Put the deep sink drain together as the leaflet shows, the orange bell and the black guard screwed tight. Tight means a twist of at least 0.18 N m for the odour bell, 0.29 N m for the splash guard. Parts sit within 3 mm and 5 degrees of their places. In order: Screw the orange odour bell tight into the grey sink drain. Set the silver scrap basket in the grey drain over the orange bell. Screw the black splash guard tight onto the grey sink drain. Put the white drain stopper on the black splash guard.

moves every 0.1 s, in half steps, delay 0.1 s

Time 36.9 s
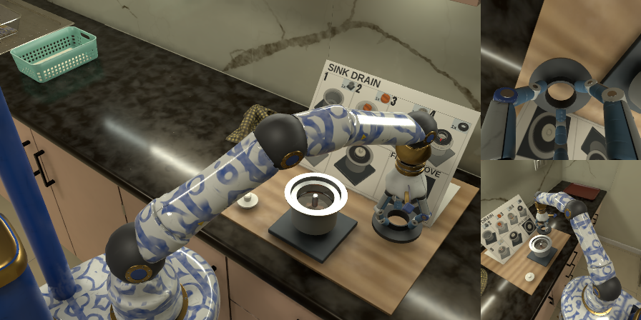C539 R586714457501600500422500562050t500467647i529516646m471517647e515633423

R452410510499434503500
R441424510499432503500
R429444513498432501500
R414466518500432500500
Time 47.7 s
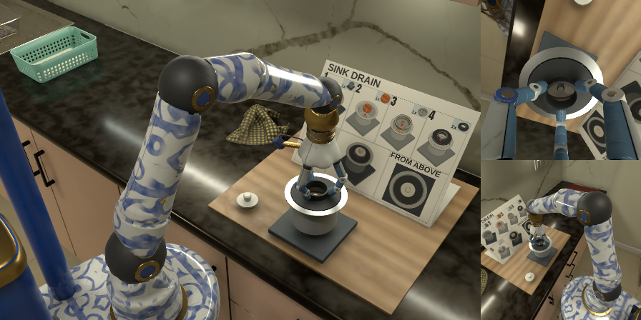C539 R539702466500600500579500562050t500468646i529516646m471517646e479605424

R500498500500604500500
R502498499501604502500
R502498499501604502500
R500498500502604499500
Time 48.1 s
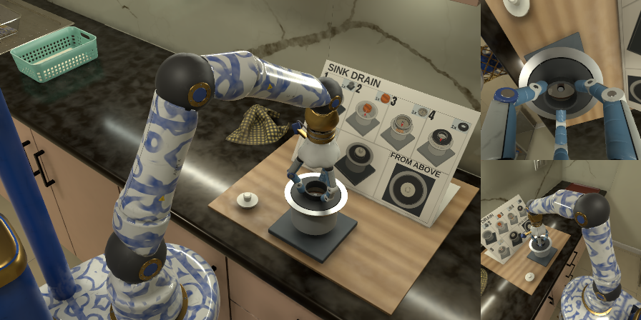C539 R539702466500600500599500487049t500468646i529516646m471517646e477605426

R500498500502604499500
R502498499500604500500
R502498499500604500500i464482479m533479481
R500498500502604499500
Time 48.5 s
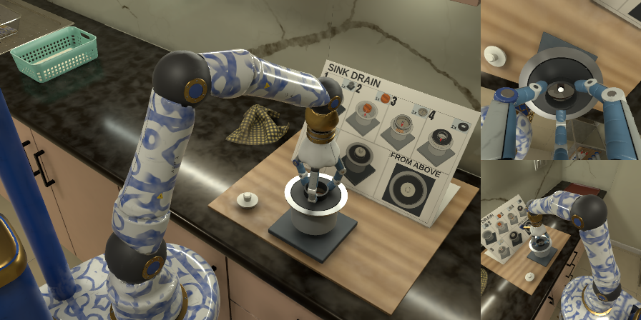C539 R540702467500600500560500420049t500468646i529516646m471517646e476605428

R499498498502602499500
R499498498500594500500
R499498498500584500500
R499498498502570499500
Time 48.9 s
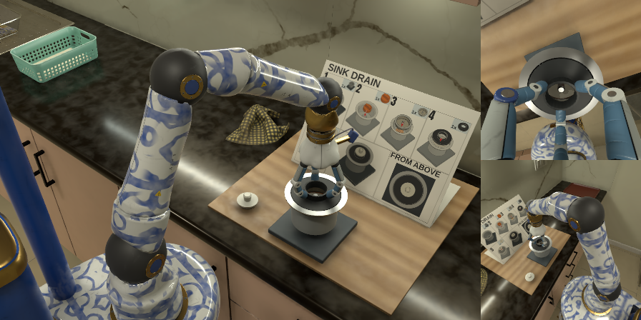C539 R540702467500600500490500401049t500468646i529516646m471516646e474606431

R499498498502556499500
R501498497500548500500t500529487i462485479m531477481
R503498497500542500500i459487479m528475482
R503498497500532500500i458490479m526473482
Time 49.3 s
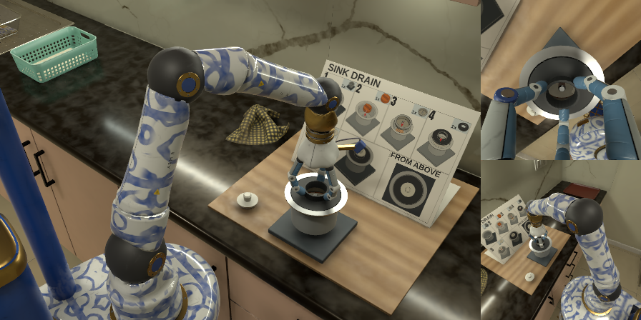C539 R539702467500600500451500413050t500468646i533511646m477521645e473606432

R503498497500524500500i457492479m524470482
Ri456494479m523468482
R503498497500508500500i455495479m522467482
Ri456496479m523465481
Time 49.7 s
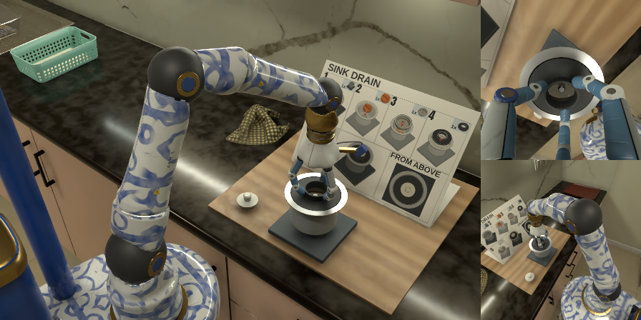C539 R540702467500600501442500419050t500468646i532509646m476523646e473606433

R499498498i456497479m524464480
Rt501529487i456498479m524463480
hold
Rt500515495i475495491m517481491
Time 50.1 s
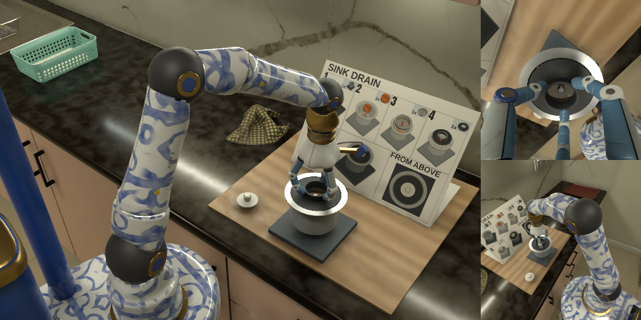C539 R540702466500600501442500419049t500468646i531509646m475522646e473606433

Rt500500499i500499500m501500500
R497496499t500499500i501500500m499500500
Rt500499500i501502500m498500500
R500498500t500499500i500503500m498500500
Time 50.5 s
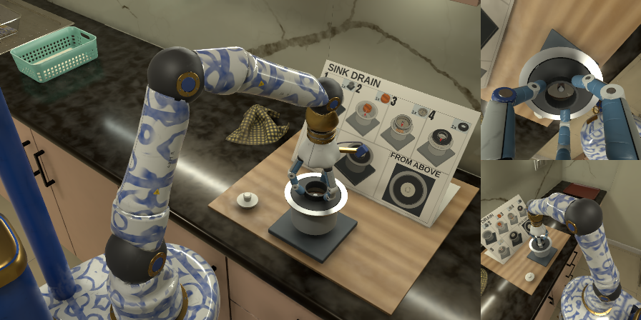C539 R540702466500600500441500420054t500465646i534508646m474524646e473606433

Rt500499500i501503500m498501500
Rt500494500i504507500m493500500
R500498500i503509500m493498500
R500494500t500496500i501507500m494497500
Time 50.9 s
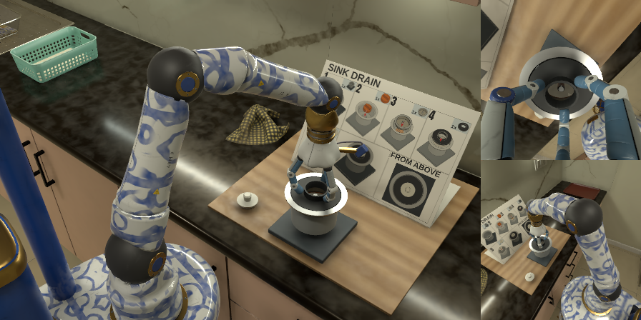C539 R540701466500600500440500420061t500461646i536514646m470524646e473606433

R500488500i499504500m496498500
R498474501500498500500i499502500m498498500
R493456503500494500500
R480446509500488500500t500505500i495498500m504497500
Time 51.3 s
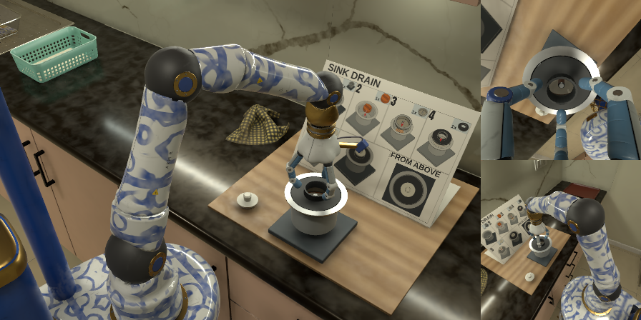C539 R539697467500600501441500419066t500459646i536520646m465521646e472605432

R463446520500482500500t500511500i490495500m509494500
R443458534500476500500t500512500i490495500m510494500
R422476547498474501500t500511500i490495500m510494500
R410490555498474501500t500507498i491495497m508495498
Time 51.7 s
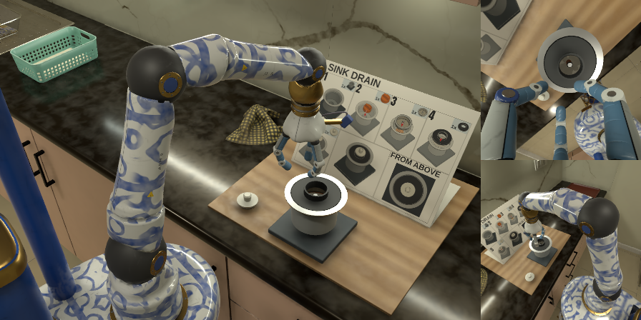C539 R529687473501600501454501411045t500470647i527515646m473515646e466602427

R405496557500472500500t500501500i499499500m501500500
R408504553501474502500t500502499i497498499m503499499
R415514550501474502500t500511496i487492494m514492494
R433530542501474502500t500500501i500500501m500500501
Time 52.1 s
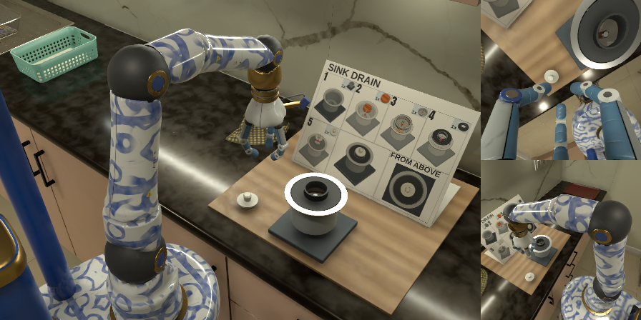C539 R509687485501600500473500404034t500475646i522512645m478513645e460600424

R456548528501476502500t500503500i495497499m504497499
R474568516501478502500t500494503i507504504m493504504
R488582507500478500500
R495582504500480500500
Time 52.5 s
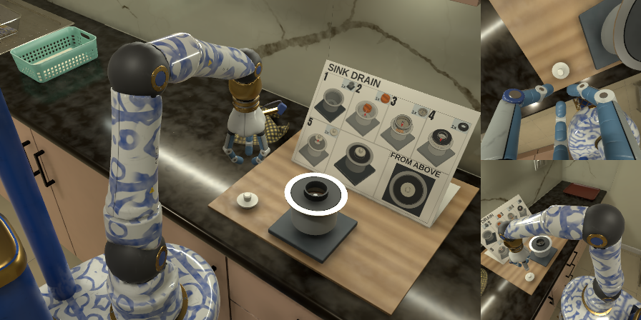C539 R500700490500600500491500400028t500477646i519510645m481511646e459601428

R498574501500482500500
R500558500502486499500
R500536500502490499500
R500520500
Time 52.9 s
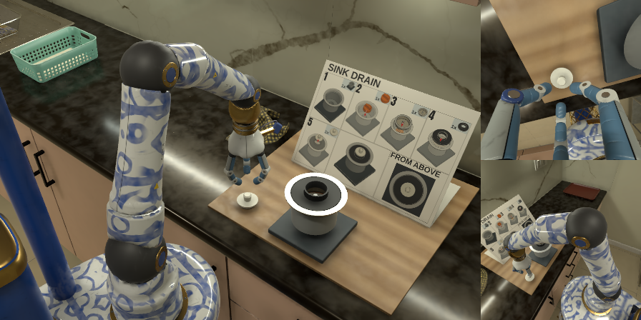C539 R500714491500600500504500400034t500475647i522512647m478513647e462604436

hold
hold
hold
hold
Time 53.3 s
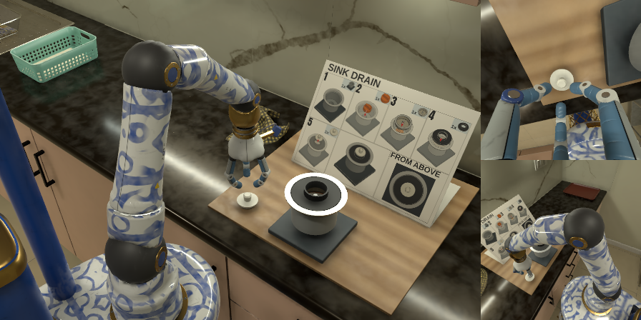C539 R500716491500600500505500400035t500475647i522512647m478513647e462605437

hold
hold
hold
R500506500
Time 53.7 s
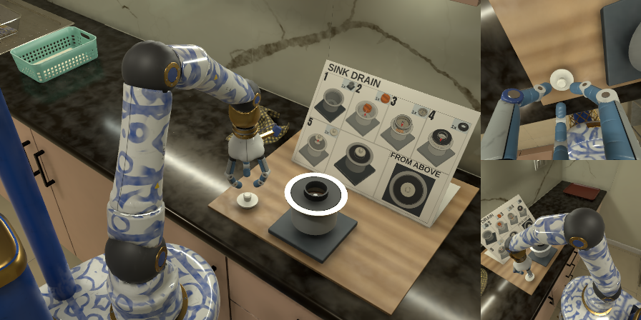C539 R500716491500600500505500400035t500475647i522512647m478513647e462605437

R499512498
R499522498
R498530496
R498536496501498502500
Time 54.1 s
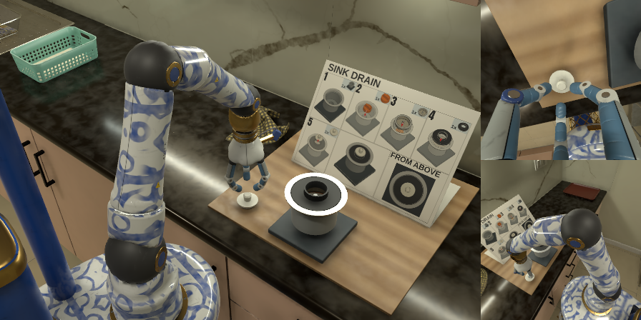C539 R500720491500600500505500400035t500475647i522512647m478513647e463606438

R498536496
R499530498500500500500
R499524498t500503500i497499500m503498500
R499516498t500506500i495498500m505497500
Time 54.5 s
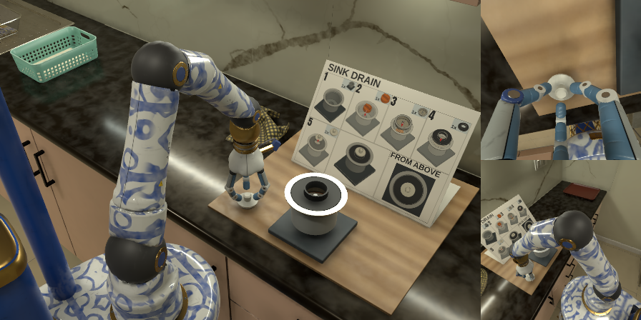C539 R499727490500600500505500400034t500475647i522512647m478513647e465608442

R500508500
Rt500506500i495497500m505497500
Rt500505500i495497500m505497500
Rt500505500i495497500m505497500
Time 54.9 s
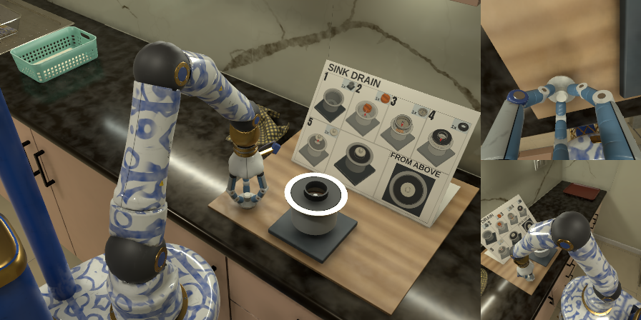C539 R499729490500600500505500400022t500482647i517510647m484509647e465608443

Ri495497500m505497500
Rt500503499i496497498m504497498
Rt500508496i490494494m510494494
Rt500513493i484491490m516491490
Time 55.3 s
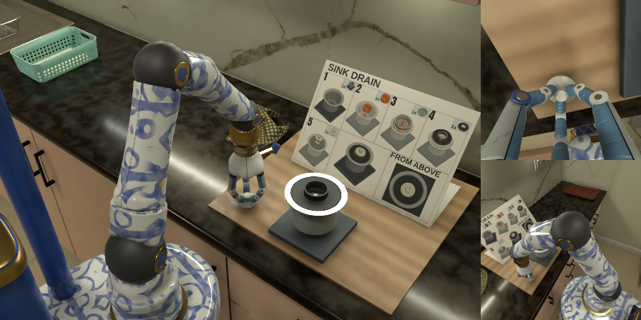C539 R499729490500600500505500400017t500483647i515509648m486508648e465608443

Rt500514492i483490489m517491489
R500498500t500513493i484490490m516491490
R500492500
R502484499
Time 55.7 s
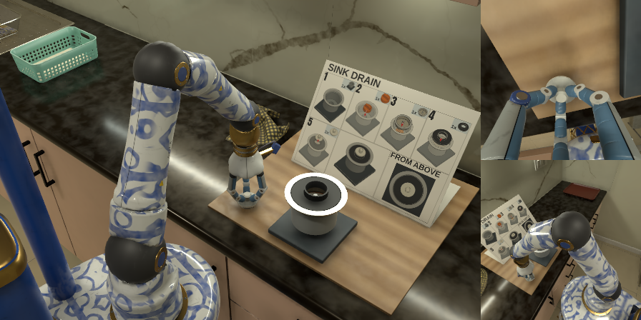C539 R499728490500600500505500400015t500485646i514508646m487507646e465608443

R505468496
R510450493
R520432487
R530418483
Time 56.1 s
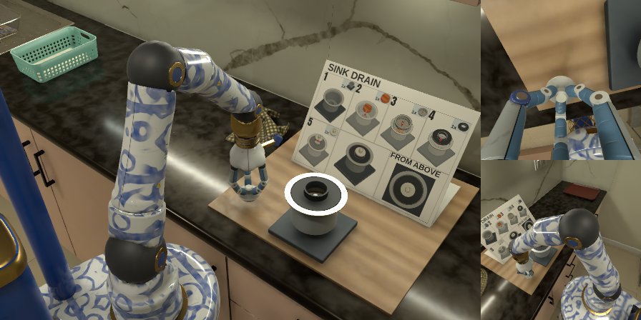C539 R501720489500600500505500400015t500485646i514508646m487507646e464606439

R537410480
R541410478
R545416474
R553426470
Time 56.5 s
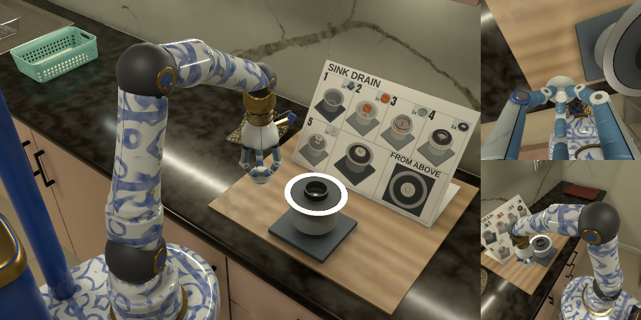C539 R509700484500600501505501400015t500485646i514508646m487507646e462602429

R563446464
R572468460
R577486457
R579498457t500509496i490492494m511495494
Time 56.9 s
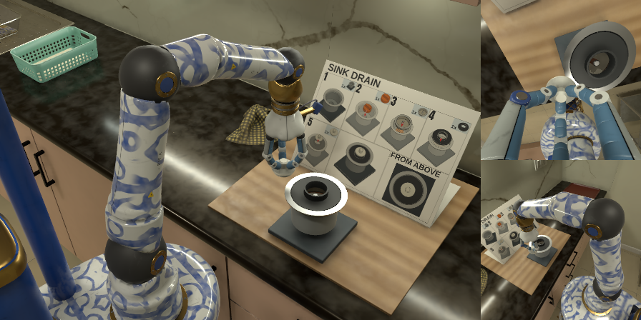C539 R523690476499600501505501400015t500485646i514508646m487507646e464601426

R568502461i489491494m512494494
R555502467i489492494m511494494
R540502476i488492493m512494493
R525502487
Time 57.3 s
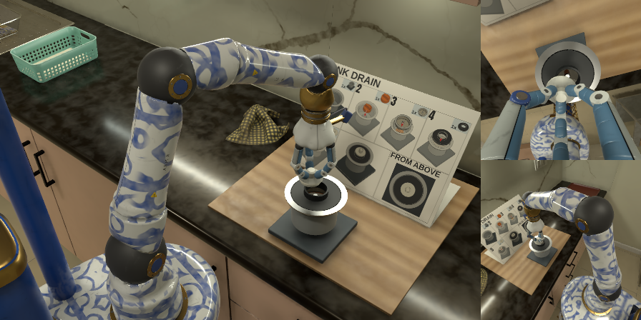C539 R537690468499600500505501400016t500484646i514508647m487508646e470603428

R510502493
hold
R500498500
hold
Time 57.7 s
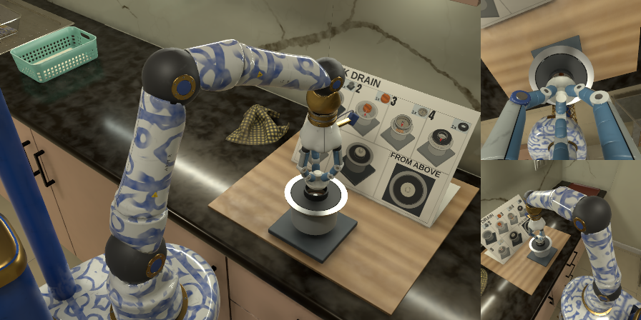C539 R539691467499600500505501400015t500484646i514508646m487508646e472604428

hold
hold
hold
R500504500
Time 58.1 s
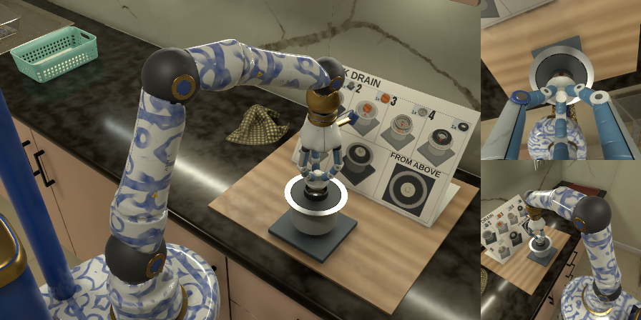C539 R539691467500600500505500400015t500484646i514508646m487508646e472604428

R500510500
R500516500
R500520500
R500520500
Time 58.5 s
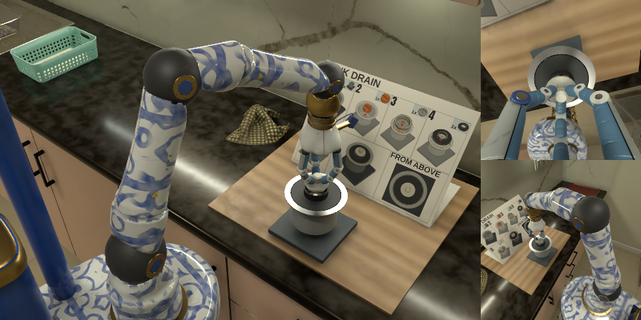C539 R539693467499600500505500400015t500484646i514508646m487508646e472604429

R500518500
R500512500m511493494
R500508500
hold
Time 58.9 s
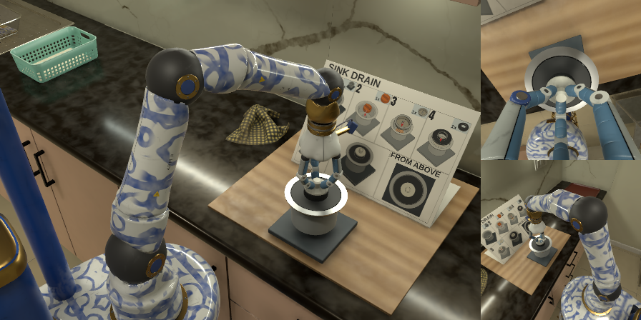C539 R540697467500600500505500400015t500484646i514508646m487507646e473605430

hold
Rt500507497i491494495m509495496
R500498500t500503499i497498499m503498499
Rt500499500i501500500m499500500
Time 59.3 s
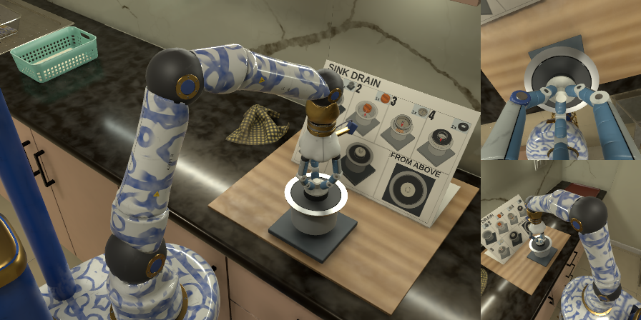C539 R539697467500600501505501400016t500484646i514508646m487508647e473605430

Rt500499500i501500500m499501500
Rt500498499i501501499m499501499
Rt500498499i502501499m498501499
R500498500t500494500i505503500m495503500
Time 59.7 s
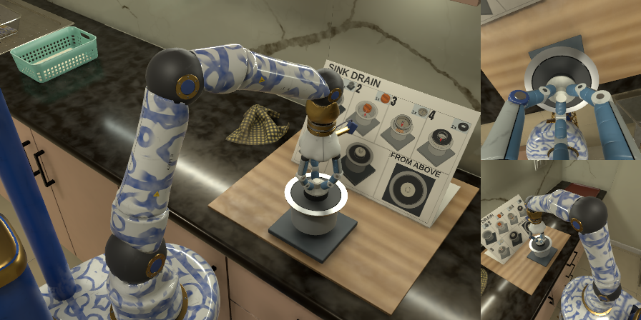C539 R539697467500600500505500400020t500482646i516509646m485509646e473605430

R500496500t500494500i505503500m494503500
R500492500
R500484500t500498500i502501500
R499472498501500497500t500494500i506503500m494504500
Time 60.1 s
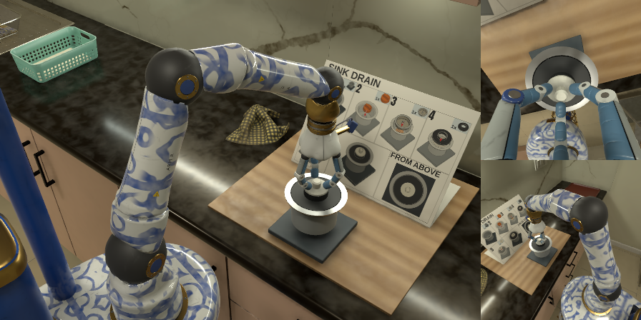C539 R539695467500600500505500400032t500476646i521512646m479512646e473605430

R497460497502500495500t500488500i510506500m490506500
R490452493507500490500t500484500i514508500m486508500
R484450488512500484500t500482500i516509500m484509500
R475452483519500474500t500487500i512507500m488507500
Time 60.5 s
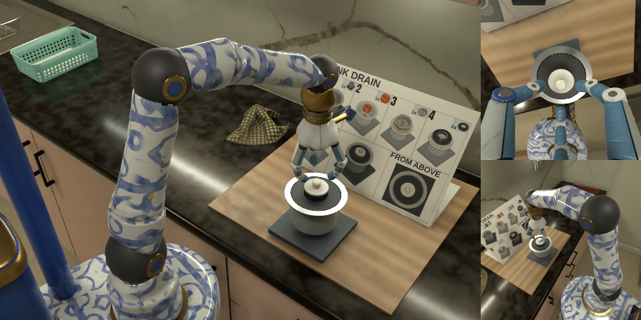C539 R538687466506600504506504400058t500462646i532518646m468518646e469602425

R470454481523500468500
R469454479524500465500
R471456478523500464500
R468458477523500464500
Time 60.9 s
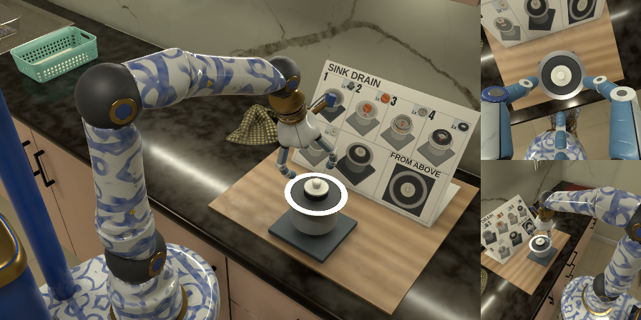C539 R533676462530593521508519402079t500452646i541524646m459523646e453597404

R469458479524500465500
R472462482521500469500
R476470484519500474500
R483478490514500481500
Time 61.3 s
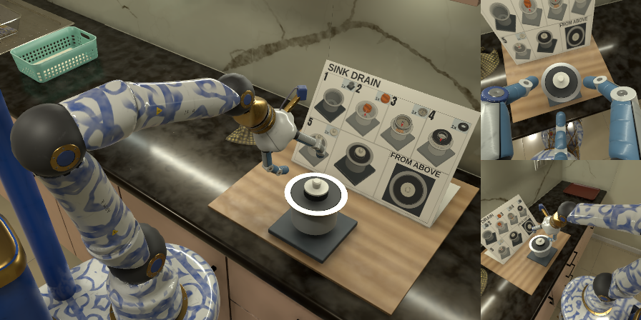C539 R527667458553577536515533407079t500452646i541524646m459524646e437600384

R490486493508500488500
R497494497
hold
hold
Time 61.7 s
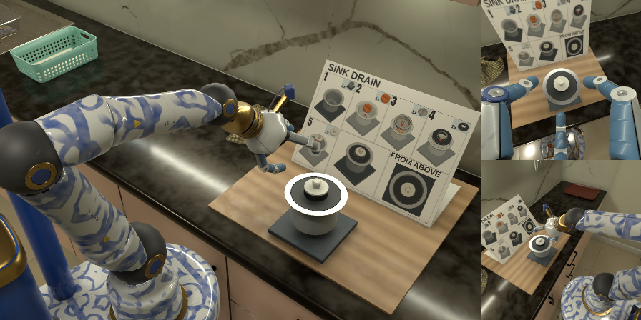C539 R525665457558571540518536409079t500452646i541524646m459524646e429603378

hold
hold
hold
hold
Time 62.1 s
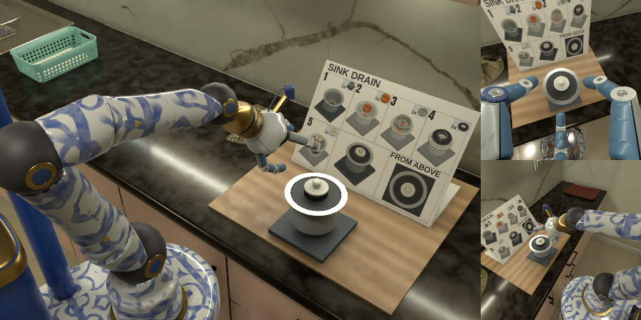C539 R525665457558571540518536409079t500452646i541524646m459524646e429603378

R502500499
hold
hold
hold
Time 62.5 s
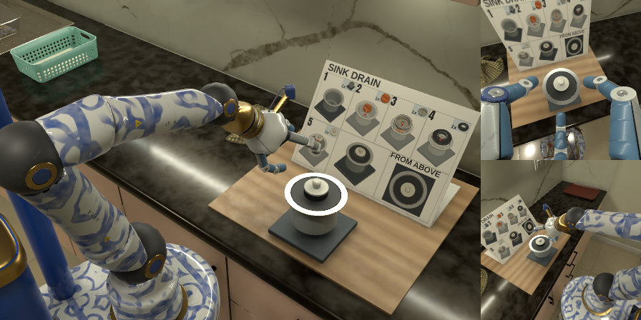C539 R525665457558571540518536409079t500452646i541524646m459524646e430603378

hold
hold
hold
hold
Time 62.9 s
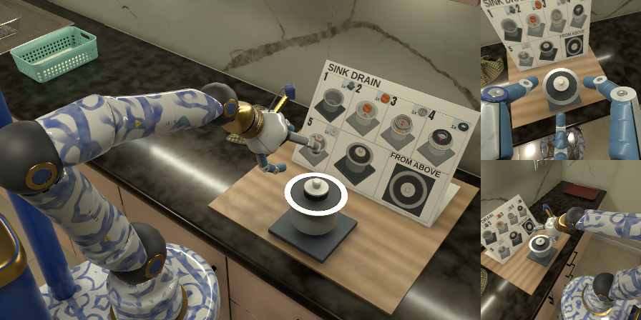C539 R525665457558571540518536409079t500452646i541524646m459524646e430603378

hold
hold
hold
hold
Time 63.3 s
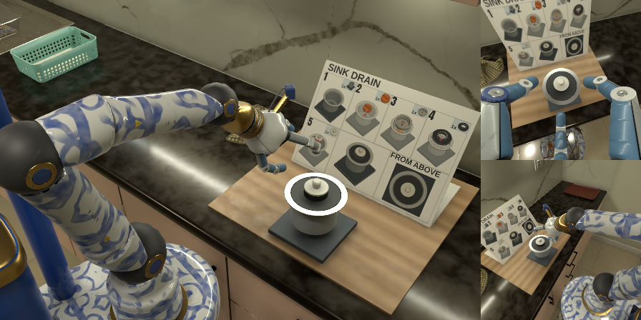C539 R525665457558571540518536409079t500452646i541524646m459524646e430603378

hold
hold
hold
hold
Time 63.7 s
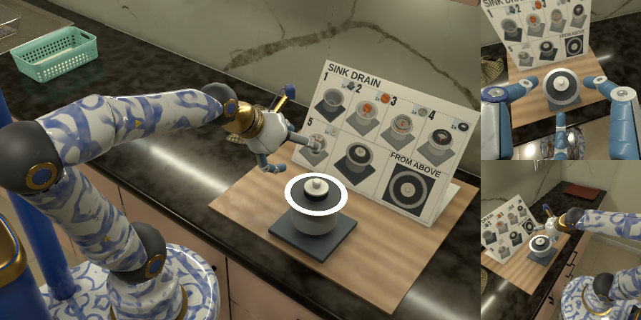C539 R525665457558571540518536409079t500452646i541524646m459524646e430603378

done
